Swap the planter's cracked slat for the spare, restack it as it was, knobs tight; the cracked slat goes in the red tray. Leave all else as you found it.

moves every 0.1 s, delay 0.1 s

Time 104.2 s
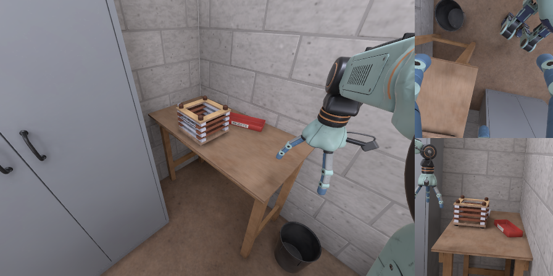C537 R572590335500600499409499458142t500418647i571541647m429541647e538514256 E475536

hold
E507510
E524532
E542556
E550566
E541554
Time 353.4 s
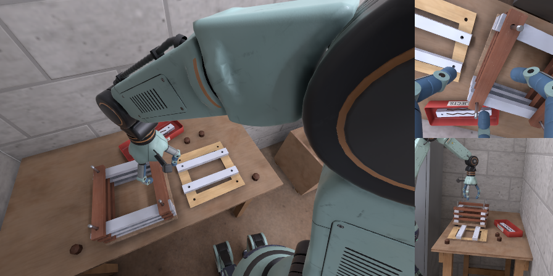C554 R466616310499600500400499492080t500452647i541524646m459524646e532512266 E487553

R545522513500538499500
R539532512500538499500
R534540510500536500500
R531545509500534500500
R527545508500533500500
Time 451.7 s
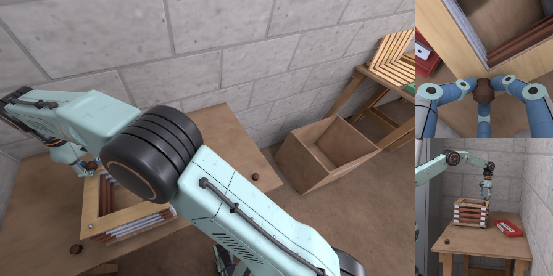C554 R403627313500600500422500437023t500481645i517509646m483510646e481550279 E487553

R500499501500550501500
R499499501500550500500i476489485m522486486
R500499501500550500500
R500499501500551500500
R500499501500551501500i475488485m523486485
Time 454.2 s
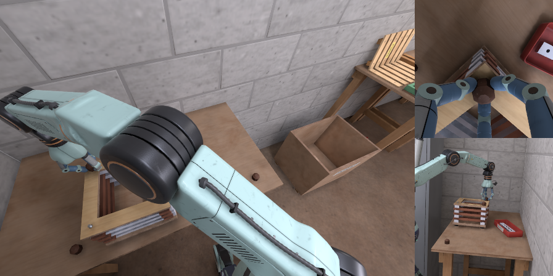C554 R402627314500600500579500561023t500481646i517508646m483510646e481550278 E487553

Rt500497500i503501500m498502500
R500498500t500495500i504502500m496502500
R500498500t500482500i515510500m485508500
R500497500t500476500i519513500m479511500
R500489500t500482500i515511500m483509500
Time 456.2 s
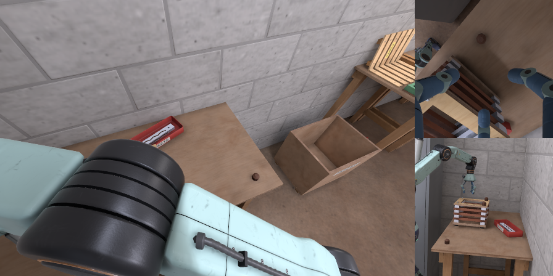C554 R392622269500600501433499574072t500456646i538522646m462522646e478543259 E487553

R496549486500461500500
R496549486500462500500
R497547487500464500500
R497542489500467500500
R498531491500475500500
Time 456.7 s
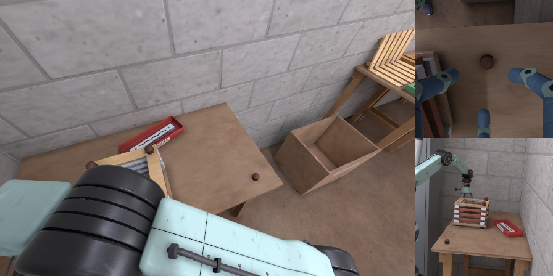C554 R391649261500600500401500513072t500456646i538522646m462522646e472551256 E487553

R499522494500483500500
R499512497500490500500
R499506499500495500500
hold
hold
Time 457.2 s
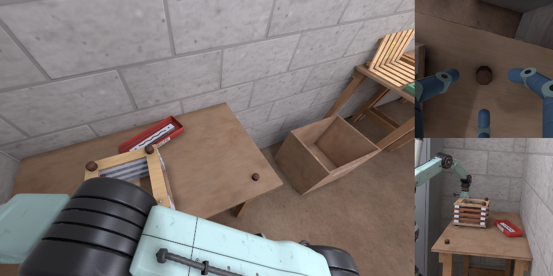C554 R390658259500600500401501488072t500456646i538522646m462522646e468556255 E487553

hold
R500510499t500512500i490494500m510494500
R500520499
R500524500t500512500i490494500m510494500
R500521501t500512500i490494500m510494500
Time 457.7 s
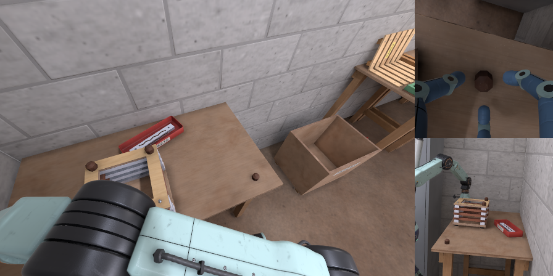C554 R390663258501600500401501489054t500466647i530517647m470518646e467559255 E487553

R500512500t500512500i490494500m510494500
Rt500511500i490494500m510494500
Rt500503499i496498499m504497499
R500500500t500503500i496498500m503498500
Rt500503499i496498499m504498499
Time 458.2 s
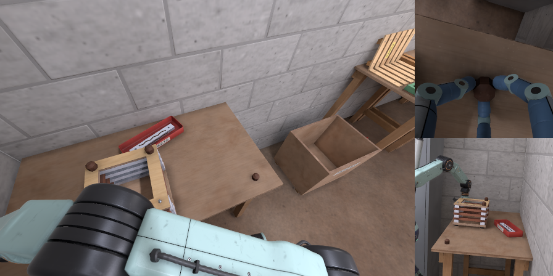C554 R390668258500600500401500489029t500478646i520511646m480511646e466562255 E487553

Rt500508497i491495496m509495496
Rt500511495i487492493m514492493
hold
Rt500509496i488493494
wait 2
Ri488494494
hold
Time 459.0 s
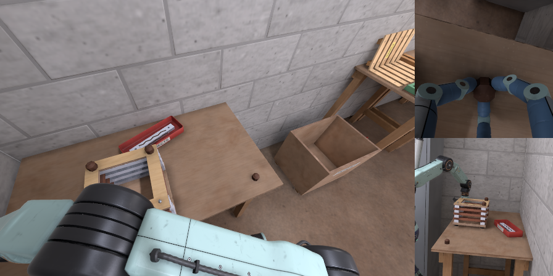C554 R390668258500600500401500489025t500480646i518510646m482511646e466562255 E487553

hold
R500489500
R501477500500497500500
R502466501500488500500
R504460501500478500500
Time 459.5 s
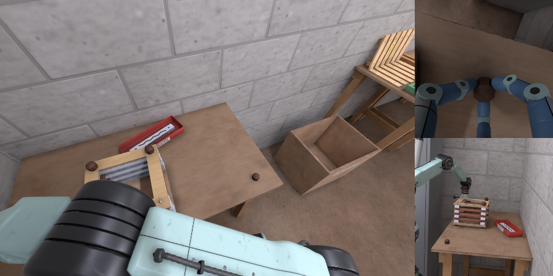C554 R390661258500600500401500485025t500480646i518510646m482510646e467559255 E487553

R505459502500469500500
R506463502500463500500
R506465502500461500500
R506463502501460500500
R506464502501461499500
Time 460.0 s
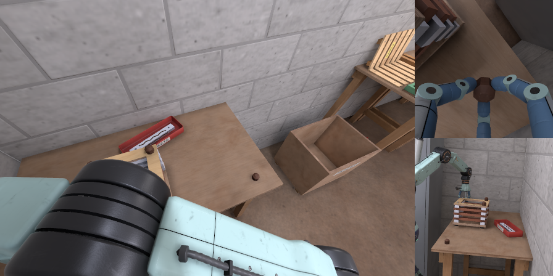C554 R393638260499600500436499423025t500480646i518510646m482511646e476545255 E487553

R506465502501461499500
R506465502500461500500
R507465502500461500500
R509469503501461499500
R512474504501461499500
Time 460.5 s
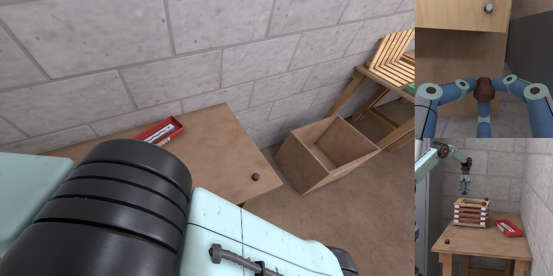C554 R397619261500600500504500400025t500480646i518510646m482511646e482537255 E487553

R518481507500460500500
R523488509500461500500
R527496510500461499500
R530504511501461499500
R528510510501463500500
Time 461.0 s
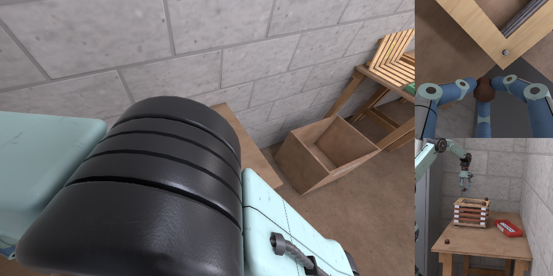C554 R408614265500600500565500424025t500480646i518510646m482511646e491529257 E487553

R524513508500466500500
R518512507500474499500
R512509505500483499500
R506506502500490500500
R503503501500495500500
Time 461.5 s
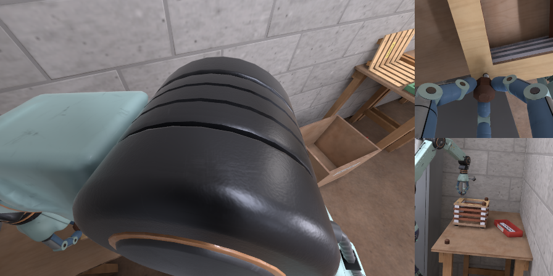C554 R419619269500600500593500464025t500481646i518510645m482511646e499524259 E487553

R501501500500498500500
R500500500
hold
Ri488495495
R500501500
R499505501
R499509502
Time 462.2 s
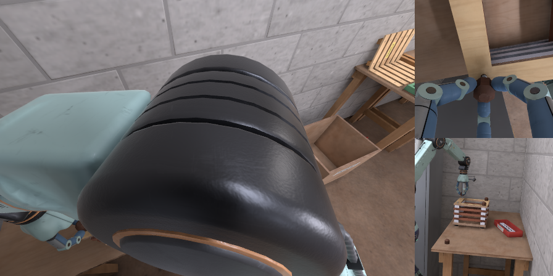C554 R419620269500600500594500467025t500481646i518510646m482511646e499524260 E487553

R499509502
R500508500
R500508500
R500508500500502500500
R500504500500515500500
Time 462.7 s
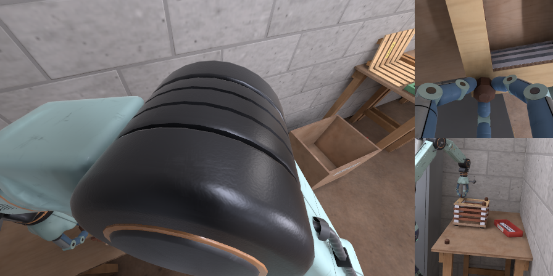C554 R419624269500600500594500467025t500481646i518510646m482511646e498525260 E487553

R500502500500529500500
R500502500500541500500
R500502500500550500500
R500502500500553500500
R499502500499554500500
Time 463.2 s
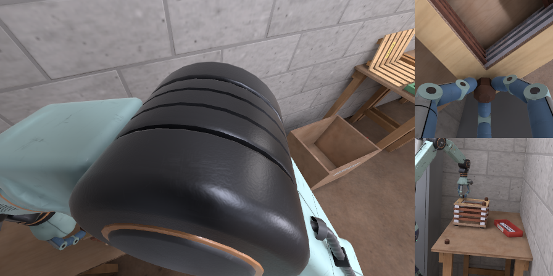C554 R419625269500600500561500420025t500481645i518510646m482511646e498525260 E487553

R499502500499555500500
R499502500500554500500m512491494
R499502500500554500500
R499502500499554500500
R499502500499555500500
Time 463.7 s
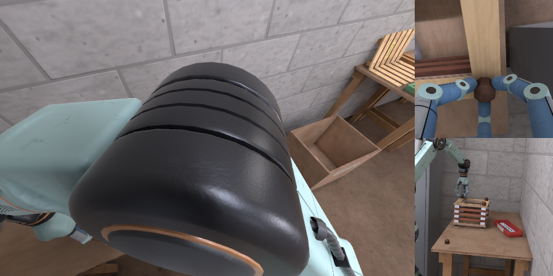C554 R419625269500600500455500411025t500481645i518510646m482511646e497525260 E487553

R498502500500554500500
R498502500500554500500i487496495
R499502501500554501500
R499502501499553501500
R498502501499554500500i486498495m511491494
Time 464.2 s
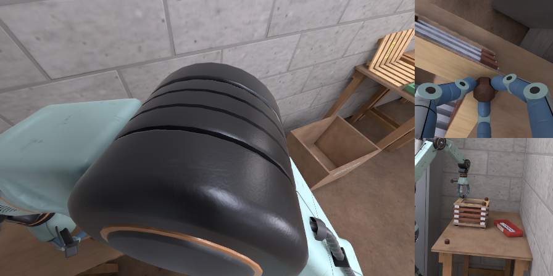C554 R419625269500600500402500480025t500480646i519509646m483510646e498525260 E487553

R498502501499555500500
R499502501500554500500
R499502501500554500500
R499502501500553500500
R499502501500554500500
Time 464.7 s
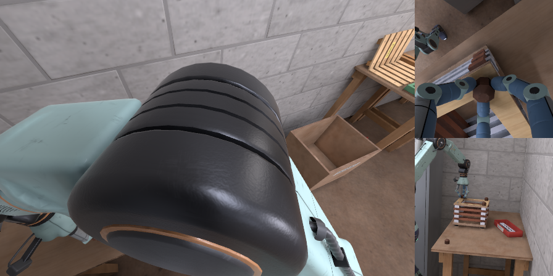C554 R419625269500600500439500580025t500480646i517509646m482509646e497525260 E487553

R499502501500554501500
R500502501500554501500
R500502501499552500500t500510496i489497495
R500502501499547500500
R500502501500537500500
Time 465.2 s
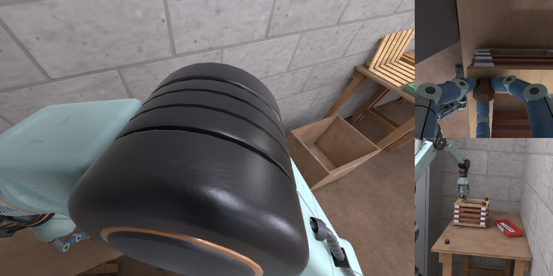C554 R419625269500600500533500595025t500480646i517510645m481509646e497525260 E487553

R500502501500521500500
Ri489497496m514493494
hold
hold
Rt500505498i495498498m507496497
R500501501500499500500t500499500i499500500m500499500
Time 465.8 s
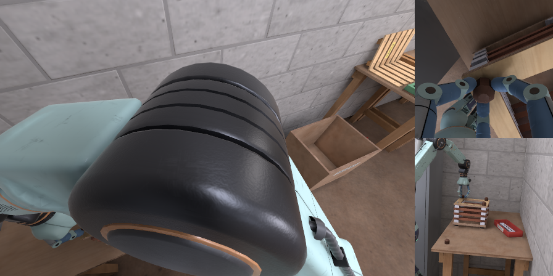C554 R419625269500600500556500583025t500480646i517510645m481510646e497525260 E487553

R500501501500498500500t500498500i502501500m498501500
Rt500496500i503502500m497502500
R500500500500499500500t500494500i506504500m495504500
R500499500500496500500t500493500i506504500m495504500
R500499500501484500500t500495501i505503501m497503501
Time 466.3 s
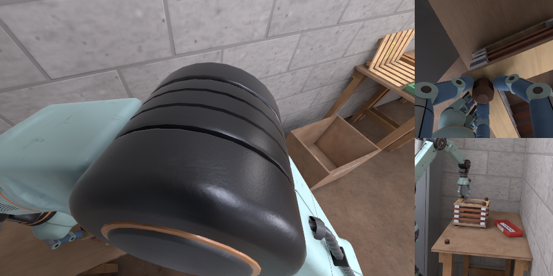C554 R419625269500600500552500585038t500473646i522513646m476513646e498525260 E487553

R500499500501471500500
R500500500500459500500
R500500500500452500500
R500500500500448500500
R500500500501446500500
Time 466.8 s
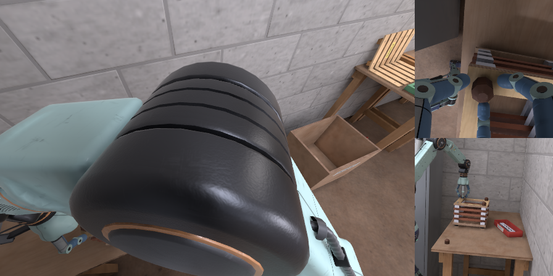C554 R419625269500600500488500599042t500471647i525515647m475514647e498525260 E487553

R500500500501447500500
R500500500500447500500
R500500500500447499500
R499500500501448499500
R499500500501448500500
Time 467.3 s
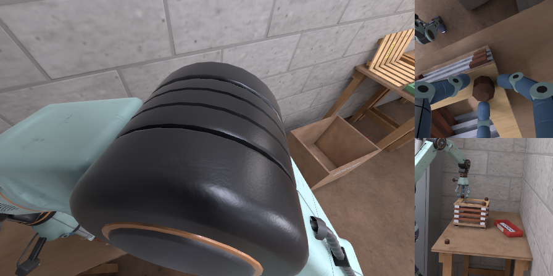C554 R419625269500600500410500543042t500471647i525515647m475514647e498525260 E487553

R500500500500447500500
R501500500500447500500
R500500500501447500500
R500500500501447500500
R500500500500447500500
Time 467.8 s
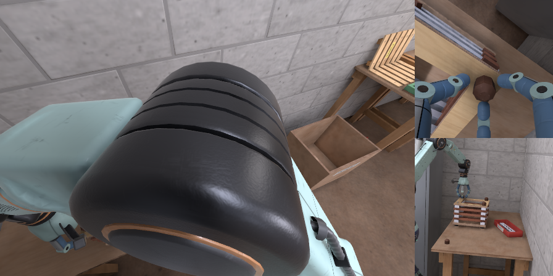C554 R419625269500600500415500447042t500471647i525515647m475514647e498525260 E487553

R500500500500448500500
R500500500501446500500
R500500500501446500500
R500500500501448500500
R500500500501448500500
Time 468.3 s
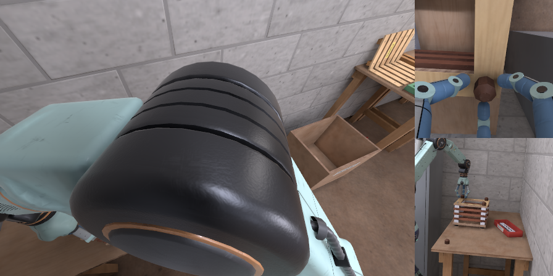C554 R419625269500600500499500400042t500471647i525515647m475514647e498525260 E487553

R500500500501448500500
R500500500500447499500
R500500500500448499500
R500500500500455500500
R500500500501465500500
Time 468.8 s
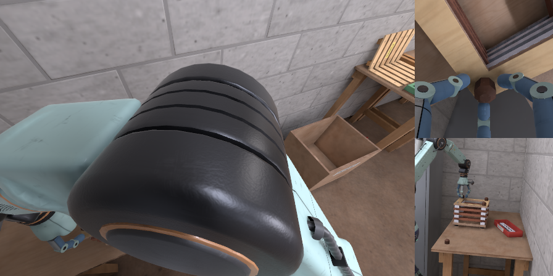C554 R419625269500600500586499449042t500471647i525515647m475514647e497525260 E487553

R500500500501479500500
R500500500500491500500
hold
hold
R501500499500501500500t500505500i496497500m505497500
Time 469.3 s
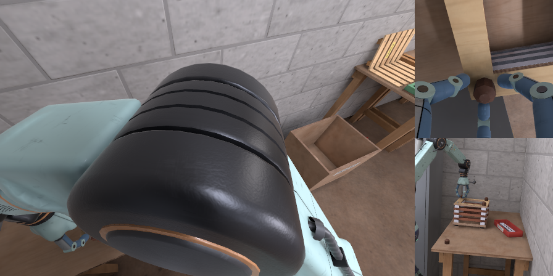C554 R419625269500600500595500467042t500471647i525515647m475514647e497525260 E487553

R501500499500502500500
R501501499t500505500i496497500m505497500
R500501500500502500500t500505500i496498500m505497500
R500501500t500505500i496498500
R500501500500504500500t500504499i495498499m505497498
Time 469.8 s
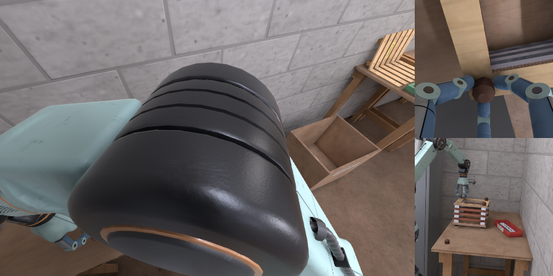C554 R419626269500600500594500465030t500477647i520511647m481511647e498525260 E487553

R500500500500515500500t500506497i492495496m510495495
R500500500500529500500t500507497i491495496m510494495
R500500500499541501500t500508497i491495496m510494496
R500499501499550501500
R500499501500552500500t500508496i489495495m510493495
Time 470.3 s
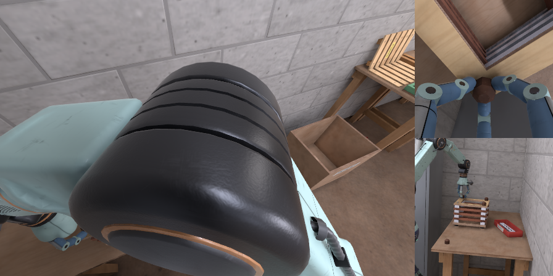C554 R419626269500600500565500424025t500480646i518510646m483510646e498525260 E487553

R500500500500553499500t500509496i488494494m512492494
R501500500499553500500t500510496i487493494m513491493
R501499500499553500500
R501499500500552500500
R500500500500552500500
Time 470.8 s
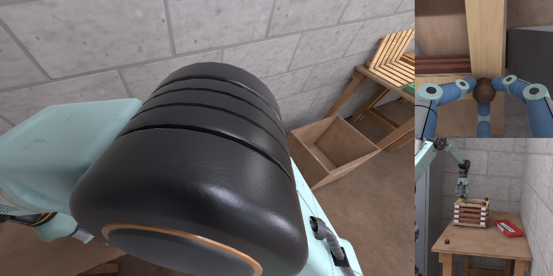C554 R419626269500600500471500404024t500480646i517510646m483510646e498525260 E487553

R500499500499554500500
R501499500499553500500
R500500500500553500500
R500500500500554500500
R500499500499554500500
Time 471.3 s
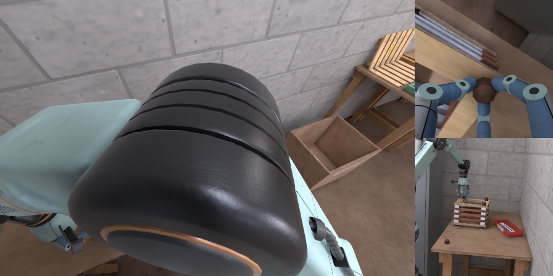C554 R419626269500600500404500473024t500480646i517510646m483510646e498525260 E487553

R500499500499553501500
R500500500500554501500
R500500499500553500500
R500499500499552500500
R500499500499553501500
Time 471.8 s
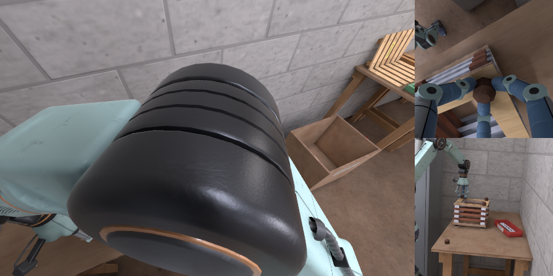C554 R419626269500600500432500574024t500480646i517510646m483510646e498525260 E487553

R500500500500553501500
R500500500500553500500
R500499500499552500500
R500499500499552500500
R500500500500546500500
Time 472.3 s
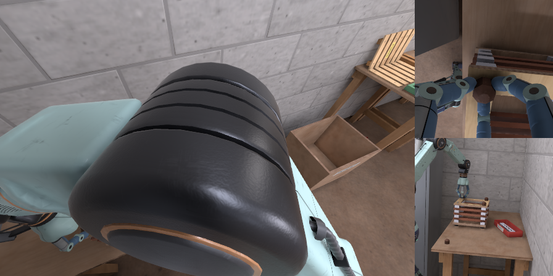C554 R419626269500600500515500599024t500480646i517510646m483510646e498525260 E487553

R500500500500537500500
R500499500500521500500t500508497i489494495m510493495
R500499500500507500500t500507497i490495495m509494496
Ri491495496m508494496
hold
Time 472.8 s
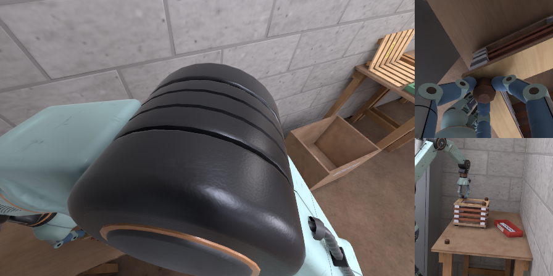C554 R419626269500600500557500582024t500480646i518510646m483510646e497525260 E487553

Rt500505498i493496497m506495497
R500499500501499500500t500502499i497499499m502498499
R500499500501498500500t500499500i501501500m499501500
Rt500497500i503502500m497502500
R500499500500499501500t500495500i504502500m496503500
R500499500500498500500t500492500i507504500m492505500
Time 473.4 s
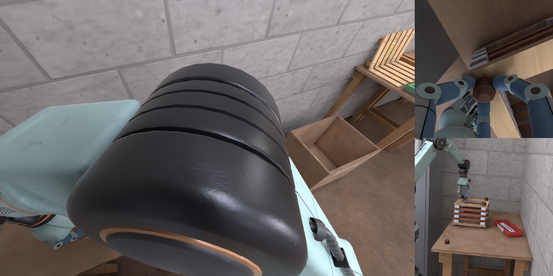C554 R419626269500600500555499584029t500478646i520511647m481511647e498525260 E487553

R500499500500496500500t500494500i505503500m494503500
R500500500500485500500m496502500
R500500500500471500500
R500500500500459500500
R500500500500451500500
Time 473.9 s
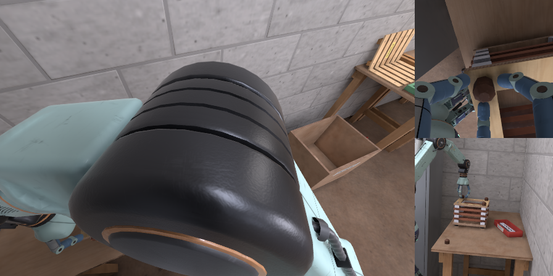C554 R419625269500600500526500597043t500471646i525514647m475514647e498525260 E487553

R500500501500448500500
R500500501501447500500
R500500500501446500500
R500500499501448499500
R500500500500448499500
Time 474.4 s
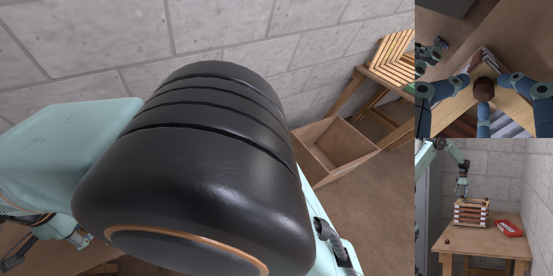C554 R419625269500600500433500574043t500471646i525514647m475514647e498525260 E487553

R500500500500448500500
R500500500500447500500
R500500500501447500500
R500500500501447500500
R500500500501448500500
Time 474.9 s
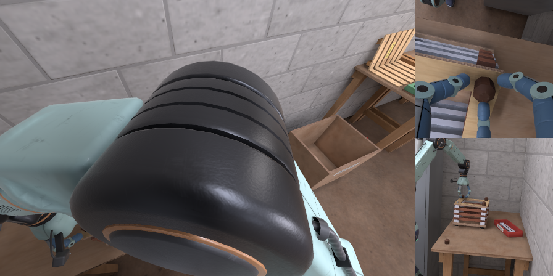C554 R419625269500600500403500475043t500471646i525514647m475514647e498525260 E487553

R500500500500447500500
R500500500500447499500
R500500500501447499500
R500500500501447500500
R500500500500447500500
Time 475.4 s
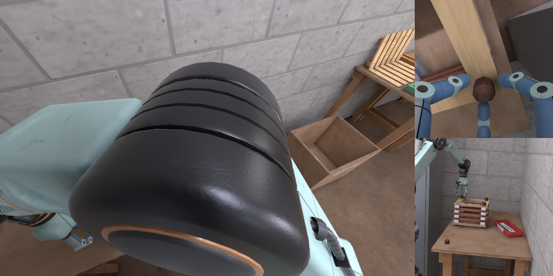C554 R419625269500600500469500405043t500471646i525514647m475514647e498525260 E487553

R500500500500448500500
R500500500501447500500
R500500500501447500500
R500500500500447500500
R500500500500449500500
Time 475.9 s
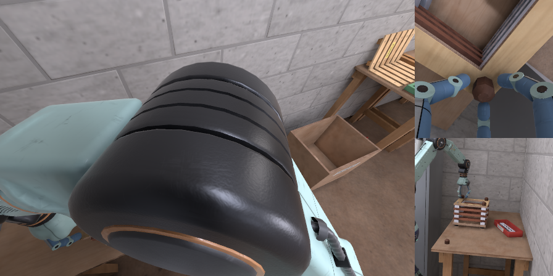C554 R419625269500600500555500416043t500471646i525514647m475514647e498525260 E487553

R500500500501454500500
R500500500501464500500
R500500500500478500500
R500500500500491500500
hold
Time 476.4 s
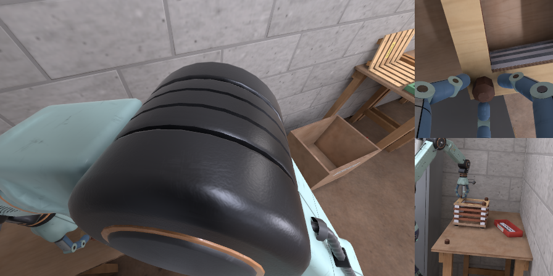C554 R419625269500600500594500467043t500471646i525514647m475514647e498525260 E487553

hold
R500500500500501500500t500506500i496498500m505497500
R500500500499502500500t500510500
R499501500499502500500t500505500i496498500
R500501501500502500500t500505500i496497500m505497500
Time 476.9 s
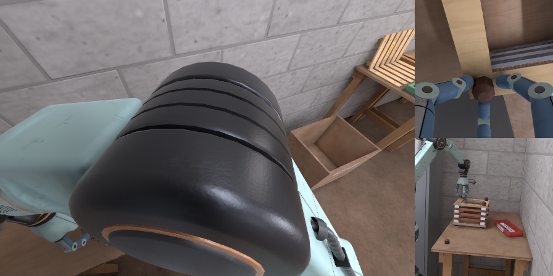C554 R419626269500600500594500466033t500477647i522513647m478512647e498525260 E487553

R500501500t500499500i496497500m504498500
R500501500500504500500t500501500i498499500m501499500
R500501500500516500500t500504498i496498498m505497497
R500500500500529500500t500507497i494497496m507496496
R500500500500541500500t500505498i495498497m506497497
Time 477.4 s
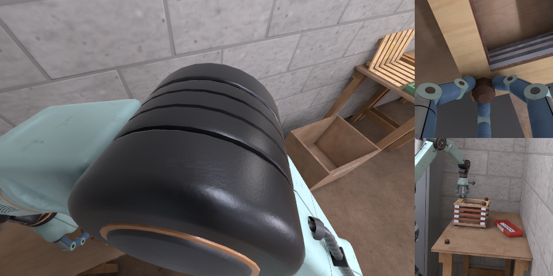C554 R419626269500600500583500444026t500479646i518510646m482510646e497525260 E487553

R500499500500549500500t500505498i495497497m506496497
R500499500500552500500t500506498i493497497m507495497
R500499500500554500500t500507497i492496496m508494496
R501499500499554500500t500508497i490495496m509494496
R501499500499554501500t500509496i489495495m510493495
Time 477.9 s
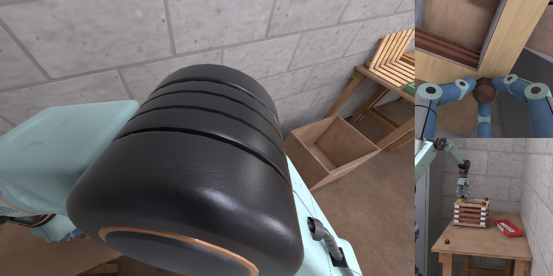C554 R419626269500600500511500401025t500480646i518510645m483510646e497525260 E487553

R501499500500553500500i488495495m511493495
R500499500500553500500
R500499500499554500500i489494495m511493494
R500499500499554500500
R500499500499553500500
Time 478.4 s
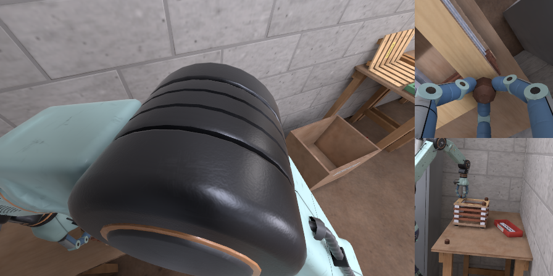C554 R419626269500600500422500438024t500480646i518510645m483510646e498525260 E487553

R500499499500552500500
R500499499500552500500
R500499500499553501500
R500499500499553501500
R500499500500552500500
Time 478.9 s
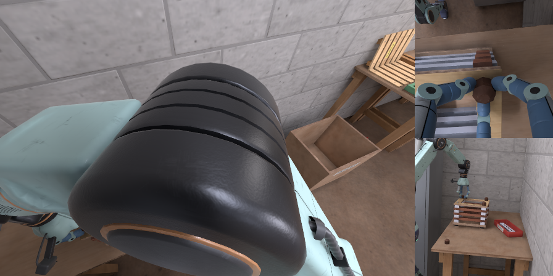C554 R419626269500600500405500532024t500480646i518510646m483510646e498525260 E487553

R500499499500553500500
R499499499499553501500
R499499500499553501500
R500499500500553500500
R499499500500553500500
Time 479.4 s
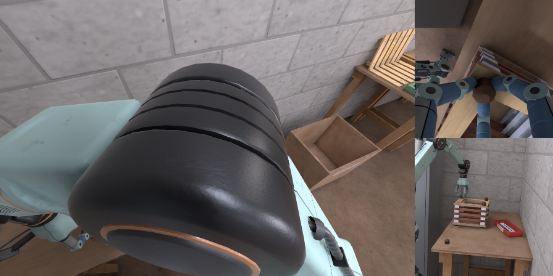C554 R419626269500600500486500599024t500480646i518510646m483510645e497525260 E487553

R499499500500551501500
R500499500500545501500
R500499500499536500500
R499499501499521500500t500508497i491496496m509495496
Rt500506498i492497497m506496498
